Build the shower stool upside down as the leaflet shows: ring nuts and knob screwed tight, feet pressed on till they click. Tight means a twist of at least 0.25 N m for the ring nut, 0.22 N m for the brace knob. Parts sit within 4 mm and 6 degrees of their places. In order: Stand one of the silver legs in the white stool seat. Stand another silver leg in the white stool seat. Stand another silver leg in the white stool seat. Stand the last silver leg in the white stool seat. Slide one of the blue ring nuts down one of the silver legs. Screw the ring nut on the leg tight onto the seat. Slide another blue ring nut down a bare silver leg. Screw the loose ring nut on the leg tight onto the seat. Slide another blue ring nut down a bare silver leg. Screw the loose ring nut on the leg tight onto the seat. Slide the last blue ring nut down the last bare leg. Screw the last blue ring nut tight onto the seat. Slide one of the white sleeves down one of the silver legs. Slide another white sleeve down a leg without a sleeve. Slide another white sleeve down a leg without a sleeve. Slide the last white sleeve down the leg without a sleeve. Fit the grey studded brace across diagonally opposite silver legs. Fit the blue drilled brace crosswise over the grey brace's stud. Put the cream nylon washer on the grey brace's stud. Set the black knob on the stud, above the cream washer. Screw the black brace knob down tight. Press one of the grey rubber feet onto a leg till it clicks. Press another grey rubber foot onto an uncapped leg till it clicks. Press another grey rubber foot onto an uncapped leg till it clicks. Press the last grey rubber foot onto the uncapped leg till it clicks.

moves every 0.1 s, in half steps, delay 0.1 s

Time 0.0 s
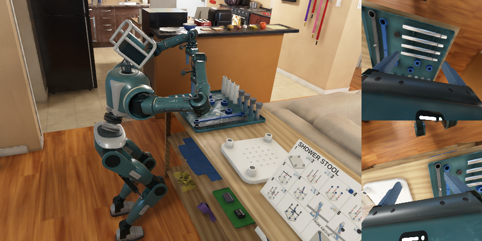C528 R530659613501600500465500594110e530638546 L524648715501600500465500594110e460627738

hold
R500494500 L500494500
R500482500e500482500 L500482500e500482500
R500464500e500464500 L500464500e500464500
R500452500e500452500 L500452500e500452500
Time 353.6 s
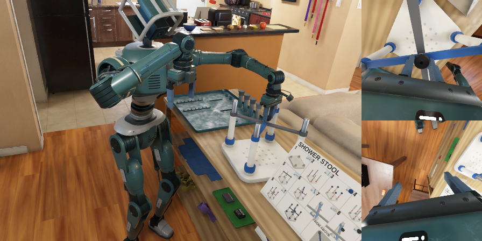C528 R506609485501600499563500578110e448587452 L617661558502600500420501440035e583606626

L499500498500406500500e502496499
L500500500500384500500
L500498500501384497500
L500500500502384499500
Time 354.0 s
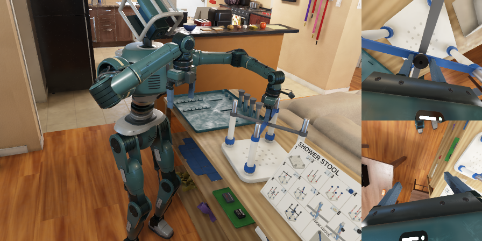C528 R506609485501600500563500578110e448587452 L617661558501600500462500408041e583605626

L500500500502384499500e501498497
L500500500502380499500
L500500500501380497500
L500500500501382497500e502498499
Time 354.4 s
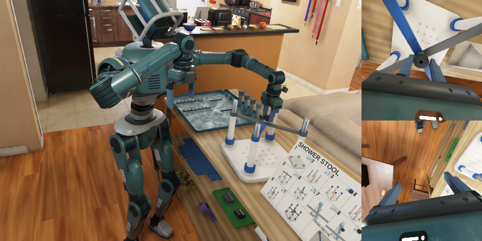C528 R506609485501600499563500578110e448587452 L617661558501600501543501410041e584605625

L501500502501382497500
L500500500500384500500
L498500501500382500500e501500502
L500500500502384499500
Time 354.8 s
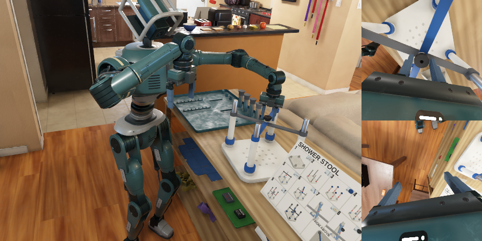C528 R506609485501600500563500578110e448587452 L616661558499600501598501483041e584606625

L500500500502384499500
L499500498501384497500e503498501
L500500500501380497500
L500500500500382500500
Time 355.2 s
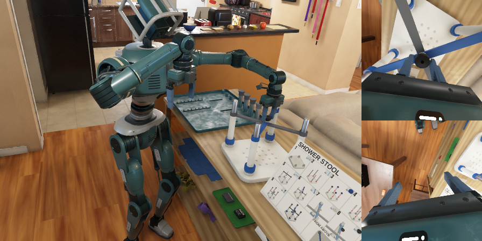C528 R506609485501600500563500578110e448587452 L616661558499600501579500561041e584605625

L500500500500382500500e500500504
L500500500502382499500
L500500500501382497500
L500500500501382497500e502498504
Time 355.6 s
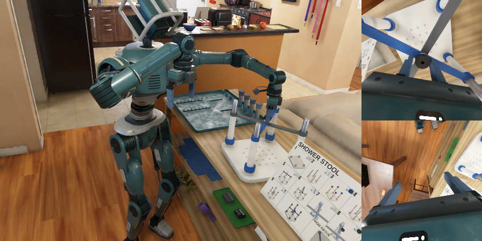C528 R506609485501600499563500578110e448587452 L616661558499600499517501599041e583605626

L500500500502392499500
L500500500500430500500
L500500500500480500492
L500500500500542500500
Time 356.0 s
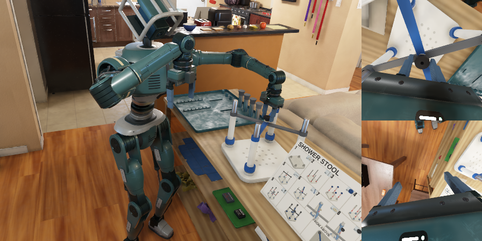C528 R506609485501600499563500578110e448587452 L616661558499600499448500586041e583605626

L499500498498590501500e503498496
L501500497498612501500
L501500497498620501500
L501500497498620501500e503498496
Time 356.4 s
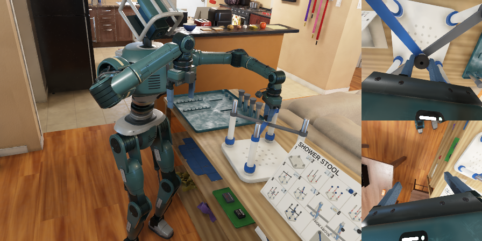C528 R506609485501600499563500578110e448587452 L616661558499600499495501600035e583605626

L501500497499620503500
L500500496499620503500
L500500496498622501500
L500500496496618502500e502498499
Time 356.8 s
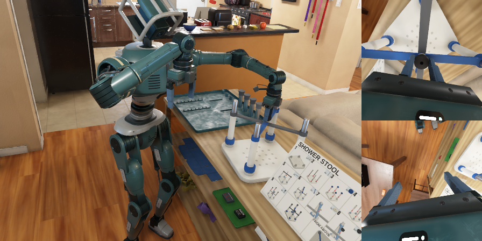C528 R506609485501600499563500578110e448587452 L616661559499600501578500562035e583606625

L500500496496618502500
L500500496497620504500
L500500496499620503500e500498500
L498500496498618501500
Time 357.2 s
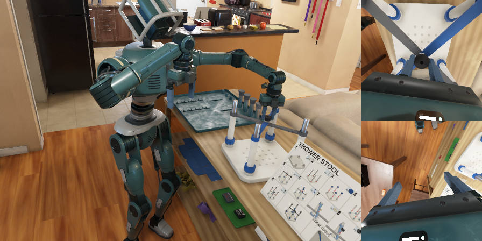C528 R506609485501600500563500578110e448587452 L617661558500600501600501493035e584606625

L499500498498620501500
L499500498499618503500e501498502
L501500497499620503500
L501500497499616503500
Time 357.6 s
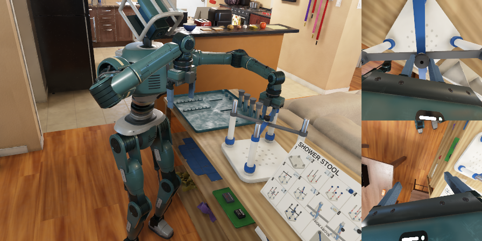C528 R506609485501600499563500578110e448587452 L617661558501600501552501415035e583605625

L501500497498618501500
L501500497498616501500e500498504
L501500497498618501500
L501500497499620503500
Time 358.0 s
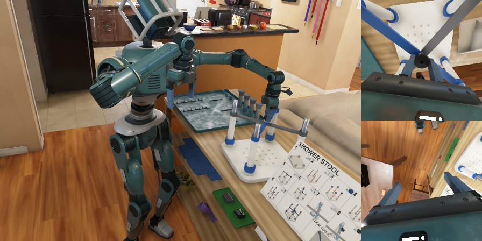C528 R506609485501600499563500578110e448587452 L617661558502600501482501402035e583606626

L500500496499610503500e501498502
L500500496498572501500
L500500496498528501500
hold
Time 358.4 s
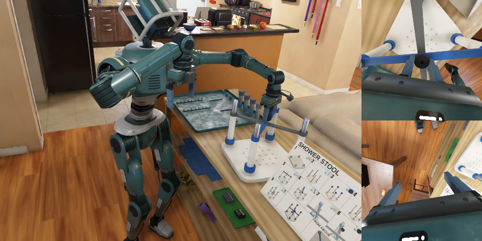C528 R506609485501600499563500578110e448587452 L617661559501600500422501438035e583605626

hold
L500500496499454498507
L500500496499406498500
L499500498501382497500
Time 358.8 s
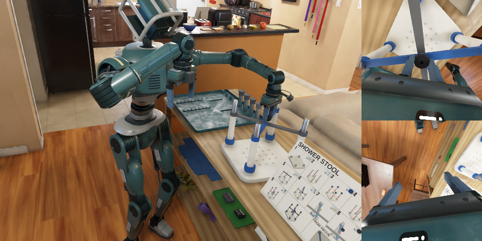C528 R506609485501600499563500578110e448587452 L617661558501600500434501425042e583606626

L501500502502380499500e502496499
L501500502500382500500
L500500500499382498500
L498500501502382499500
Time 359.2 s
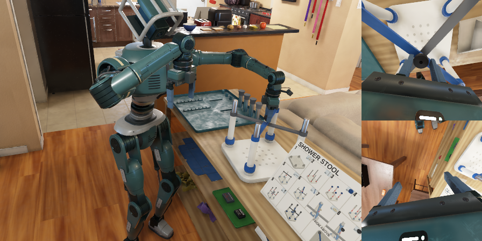C528 R506609485501600499563500578110e448587452 L617661558501600500512500401042e583606626

L500500500502382499500e503496496
L500500500502382499500
L500500500501382497500
L500500500502382499500
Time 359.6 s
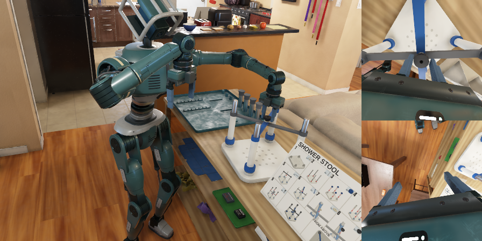C528 R506609485501600499563500578110e448587452 L617661558500600501582501443042e584606625

L500500500502382499500e502496499
L500500500502382499500
L500500500501382497500
L500500500499382498500
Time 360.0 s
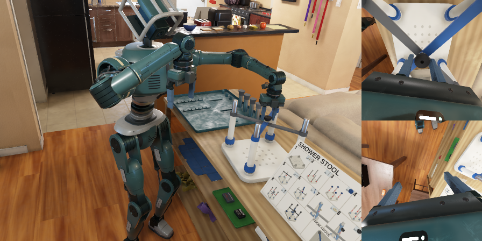C528 R506609485501600499563500578110e448587452 L617661558499600501597501524042e584606625

L500500500499384498500e502498504
L500500500500382500500
L500500500502380499500
L500500500502380499500e500498504
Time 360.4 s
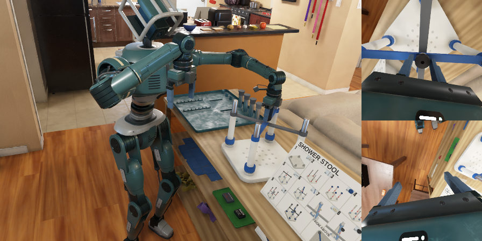C528 R506609485501600500563500578110e448587452 L617661558499600500557501582042e583605626

L500500500502382499500
L500500500501382497500
L500502500502388499500
L500500500500430500500e502496504
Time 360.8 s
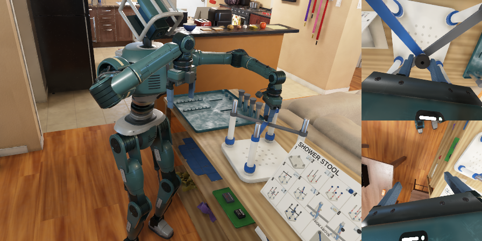C528 R506609485501600499563500578110e448587452 L617661558499600499466500594042e583606626

L500500500500478500492
L500498500500542500500
L500500500498590501500
L501500497498614501500
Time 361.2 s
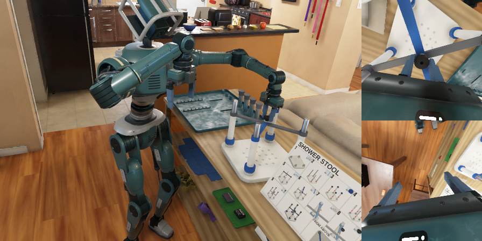C528 R506609485501600499563500578110e448587452 L616661558499600499457500590035e583605626

L501500497498618501500e502496499
L501500497498618501500
L501500497498618501500
L500500496498620501500
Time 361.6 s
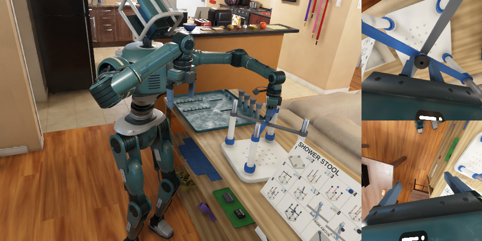C528 R506609485501600499563500578110e448587452 L616661559499600500535500594035e583605626

L500500496499618503500e501498497
L500500496497620504500
L500500496497618504500
L500500496496620502500e502498499
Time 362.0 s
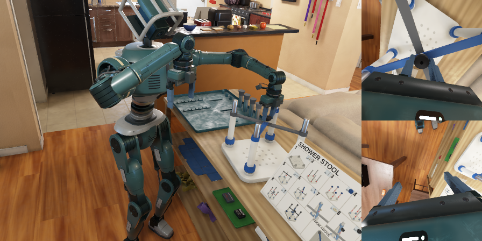C528 R506609485501600499563500578110e448587452 L617661559499600501593500537035e584605625

L500500496498620501500
L500500496498618501500
L498500496499618503500
L497500495499620503500e502498499
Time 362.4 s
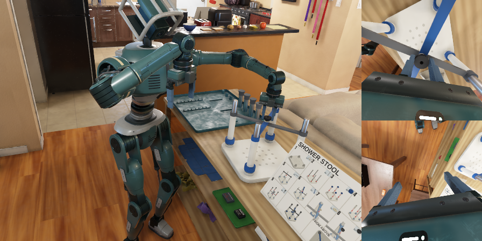C528 R506609485501600499563500578110e448587452 L617661559501600502590500456035e583605625

L498500496499620503500
L498500496499618503500
L498500496499616503493
L498500496499614503500e500496504
